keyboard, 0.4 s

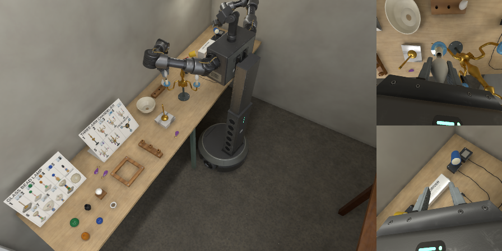R 218 1424 2243, -23 77 59, 94 1 35, 46. L -234 1412 1560, 2 100 1, 75 -3 66, 34. Base. Camera 1752, -3 80 59, 100 4 0

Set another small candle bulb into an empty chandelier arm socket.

L> a1 f8 w1 x5
